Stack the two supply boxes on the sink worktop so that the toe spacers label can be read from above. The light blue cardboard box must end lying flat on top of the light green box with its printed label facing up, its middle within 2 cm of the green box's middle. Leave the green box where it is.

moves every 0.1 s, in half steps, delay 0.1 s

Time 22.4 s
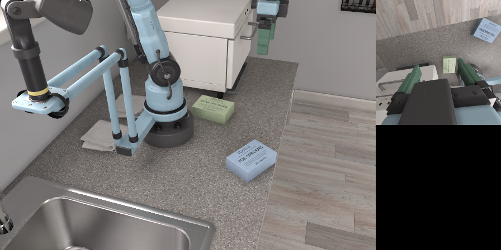C537 R551615487500600500469500405094

hold
R497504493500496500500
R496508482500492500500
R490516459500482500500
R485526432500470500500
R479536413500462500500
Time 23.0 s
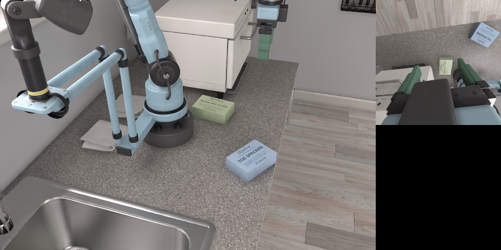C537 R549618479500600500480500402094

R476540406500458500500
R478540405498458499500
R478542405497458500500
R478546405497458500500
R478548408499458502500
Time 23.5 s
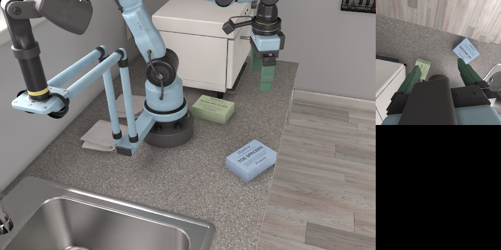C537 R543629456500600501517501401094

R480552409499456502500
R480556412497456500500
R481564417498458499500
R482572425498458499500
R486576441497460500500
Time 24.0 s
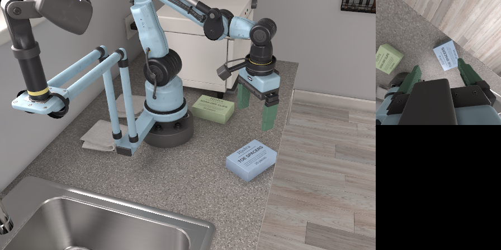C537 R538644435500600501552501414094

R490576456497464500500
R494560474497476500500
R498538489
R500518497
hold
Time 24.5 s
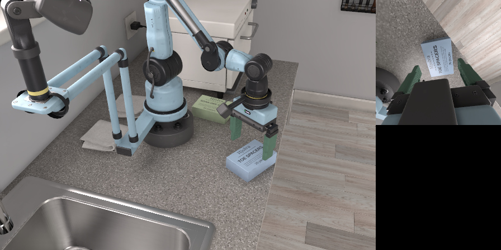C537 R537657428500600500566500425094

hold
hold
R501508498
R504516498502500501500
R505528496
R505536496
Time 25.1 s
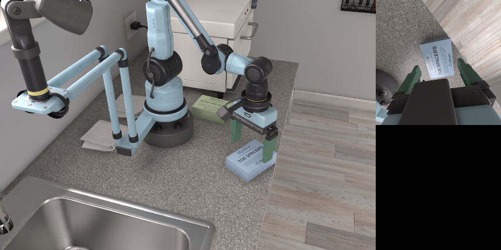C537 R537659428500600500566500425094

R502540497
R501536498
R500526500
R500514500
R500506500
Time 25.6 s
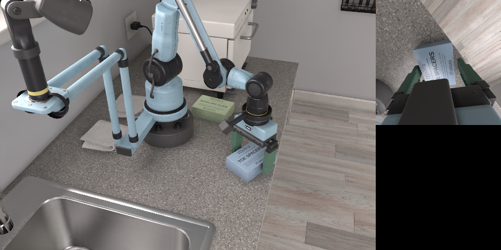C537 R538668427500600500566500425094

hold
hold
hold
R500500500500498500472
hold
hold
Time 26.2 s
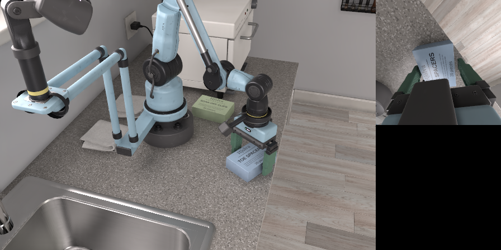C537 R538668427500600500567500426094

hold
hold
hold
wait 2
R500492500
R500480500500502500490
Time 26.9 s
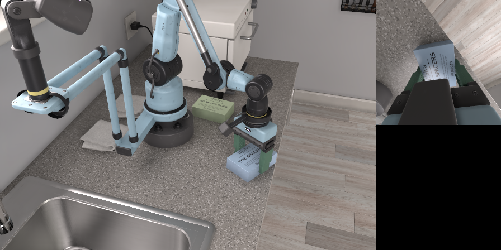C537 R538668427500600500567500426072

R500460510500506500500
R503438527500512500500
R504434552500524500500
R503448578501536498500
R497468596501544498500
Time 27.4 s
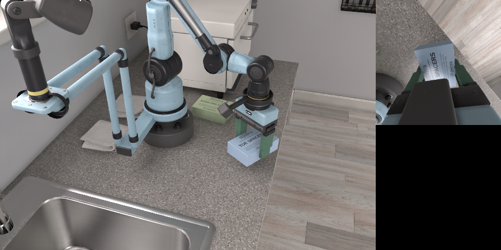C537 R538656434500600500557500418071

R491480605501548498500
R484488604500550500494
R475492603502552501500
R465496600503554500500
R457500597503556500500
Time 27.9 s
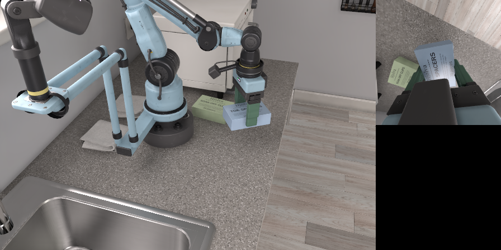C537 R534651460500600499518499402070

R449504594503558500500
R440506590502560501500
R438512576502556501500
R440518563502550501500
R453522545503538500500
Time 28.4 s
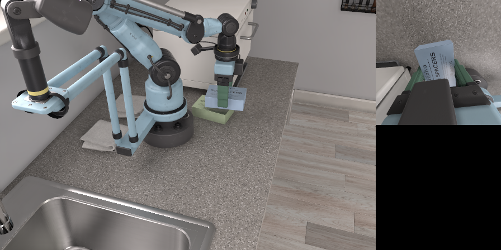C537 R521653481501600499469499405070

R472520524502522501500
R489514509502510501500
R498506503
hold
hold
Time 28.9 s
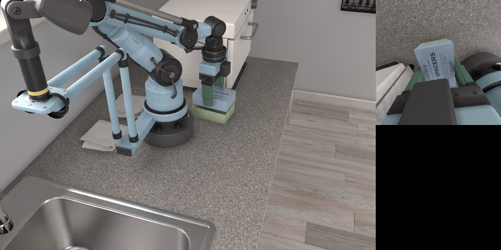C537 R516657486501600500456500410070

hold
R500502500
R500508500
R500510500
R500512500
R500510500
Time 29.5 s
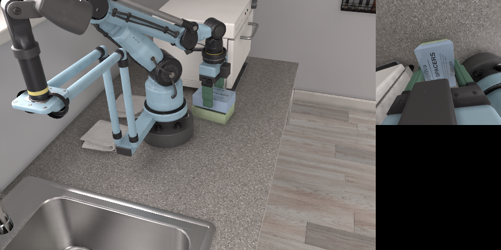C537 R516658486500600500456500410070

R500510500
R500508500
R500506500
R500500500
hold
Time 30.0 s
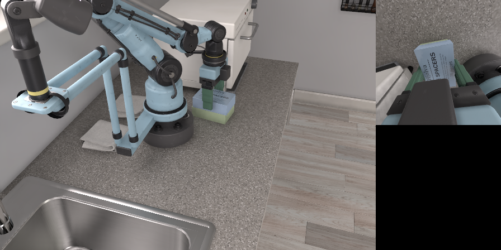C537 R516660486500600500456500410070

hold
hold
R500500500
hold
R500500500500500500524
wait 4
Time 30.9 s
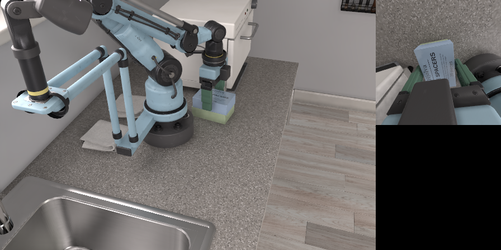C537 R516659486500600500456500410094

hold
R500494500
R500480500
R500456500
R500428500
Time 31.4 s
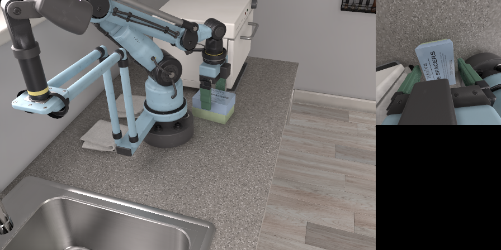C537 R516655486500600500456500410094

R500408500
R500396500
R500400500
R498430499
R500460500
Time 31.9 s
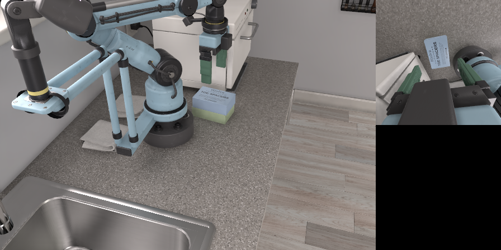C537 R516633486500600500456500410094

R500486500
hold
R500500500
hold
hold
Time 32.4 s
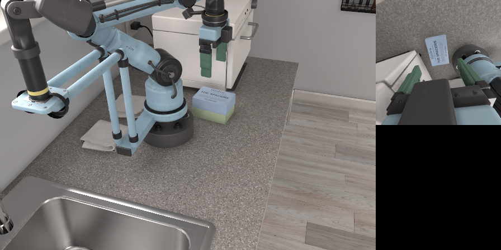C537 R516631486500600500456500410094

hold
hold
hold
hold
hold
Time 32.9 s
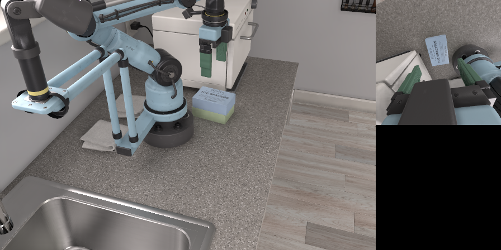C537 R516631486500600500456500410094

done
